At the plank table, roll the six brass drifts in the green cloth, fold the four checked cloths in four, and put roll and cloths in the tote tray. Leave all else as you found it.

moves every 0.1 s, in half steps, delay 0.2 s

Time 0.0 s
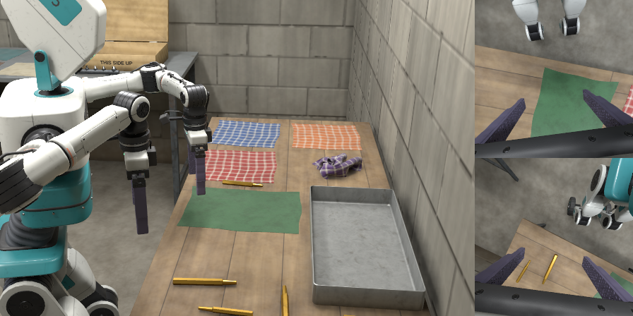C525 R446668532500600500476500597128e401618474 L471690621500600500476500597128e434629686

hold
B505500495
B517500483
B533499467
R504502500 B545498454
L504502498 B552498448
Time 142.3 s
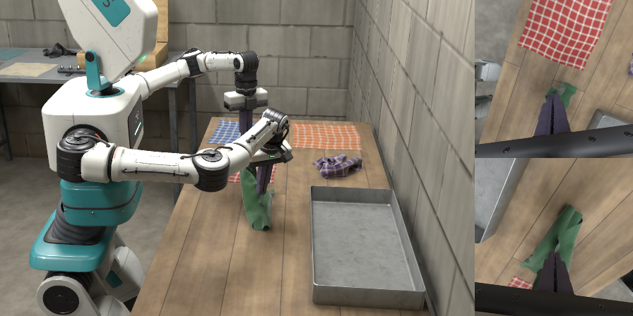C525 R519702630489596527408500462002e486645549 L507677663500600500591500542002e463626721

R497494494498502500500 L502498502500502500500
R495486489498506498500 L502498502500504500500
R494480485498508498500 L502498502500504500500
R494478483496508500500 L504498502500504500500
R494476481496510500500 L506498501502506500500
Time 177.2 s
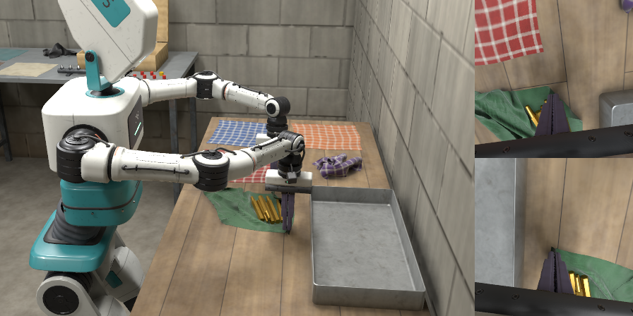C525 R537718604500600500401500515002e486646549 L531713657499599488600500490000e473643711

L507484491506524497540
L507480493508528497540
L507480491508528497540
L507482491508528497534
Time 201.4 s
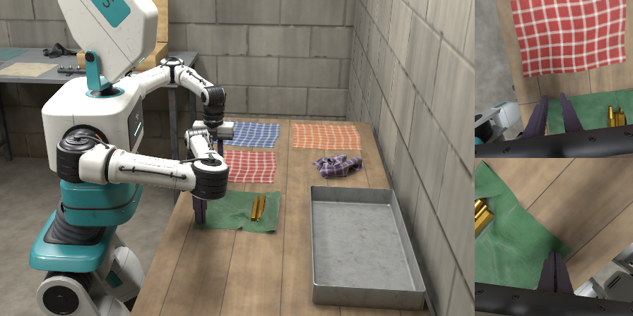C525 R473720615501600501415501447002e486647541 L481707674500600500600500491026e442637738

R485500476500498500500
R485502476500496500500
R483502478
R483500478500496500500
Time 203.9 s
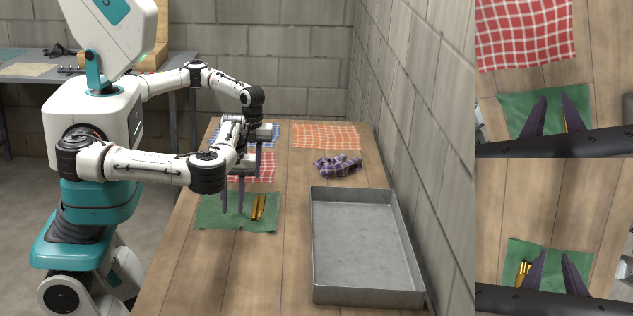C525 R498706606499600500400499505034e485639533 L512704663499600500600501491032e465636721

R555514502500526498500 L539518489
R550522500502520500500 L537524492
R540522499502514500500 L532522494
R530518501500510498500 L522518495
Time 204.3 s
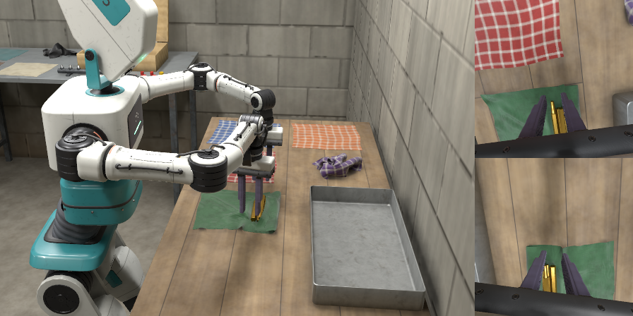C525 R512707606500600500405500531034e486640536 L521707661499600500600501491032e470637715

R516510502500506498500 L512510499
hold
hold
hold
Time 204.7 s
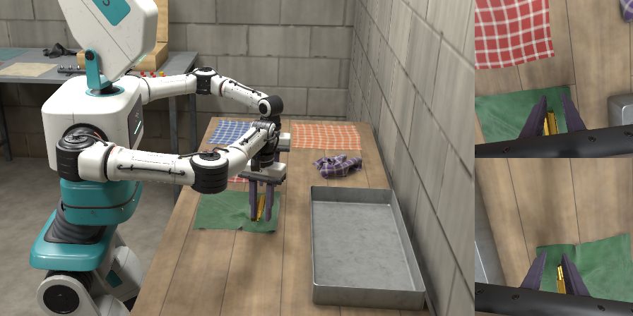C525 R519711606500600500408500539034e486642539 L526711660499600500600501491032e472639712

R498510500500500500503 L498512500
R498522500 L498522500
R496528502 L498526500
R496526502 L498526500
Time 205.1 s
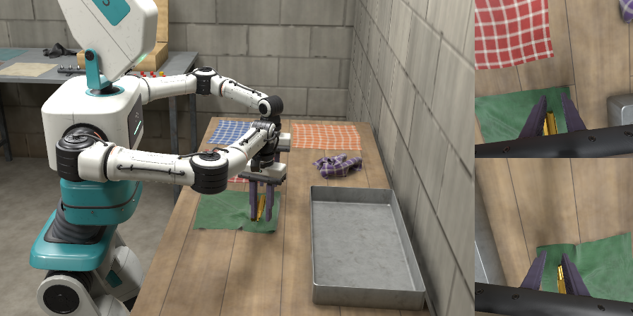C525 R519711607500600500408500539034e486642539 L526711660500600500600500491032e472640712

R496524500 L498524500
R498520500 L498520500
R500514502 L498516498e498500502
R500510502e500500500 L498512500
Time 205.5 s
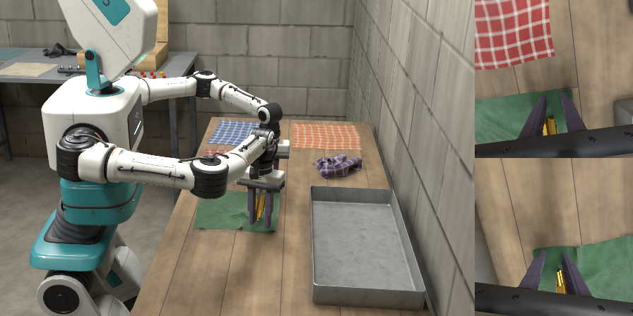C525 R518717607500600500408500539037e485645539 L525717660499600500600501491032e472642712

R498506500e502492502 L500504500
Re500498498
R500500500500500500497
hold
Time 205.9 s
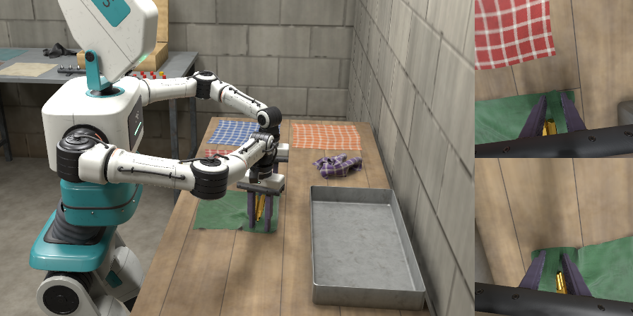C525 R518720607500600500408500539037e486646539 L525720660499600500600500491032e472643712

hold
hold
hold
hold
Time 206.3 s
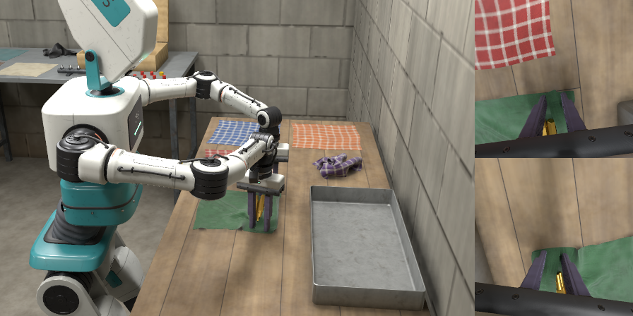C525 R518720607500600500408500539034e486646539 L525720660500600500600500491032e472643712

R492500503500500500490 L494500501500500500486
R487500506500500500490 L488500501
R490500503500500500496 L490500501
hold
hold
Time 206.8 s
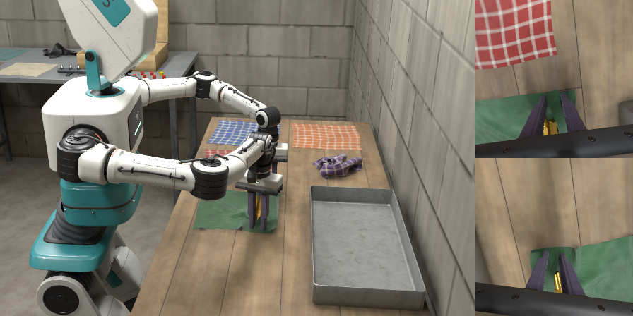C525 R516720608500600500408500539024e485646539 L524720660500600500600500491022e472643713

hold
hold
R496500502500500500497 L496500500500500500497
R492500503500500500496 L492500501
R491500505 L490500501
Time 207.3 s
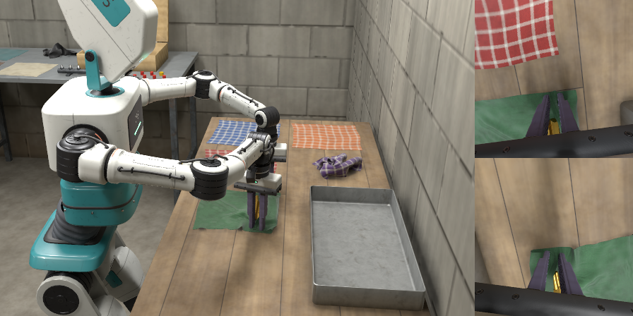C525 R516720608500600500408500539020e485646539 L523720660500600500600500491018e471643713

R490500503500500500497 L492500501500500500508
R494500503 L496500500500500500497
R498500500500500500497
hold
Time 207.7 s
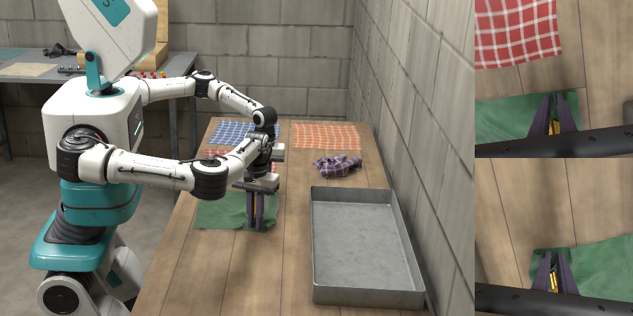C525 R514720609500600500408500539013e485646539 L522720660500600500600500491015e471643714

R500500500500500500497 L500500500500500500508
L500500500500500500497
R500500500500500500497
L500500500500500500497
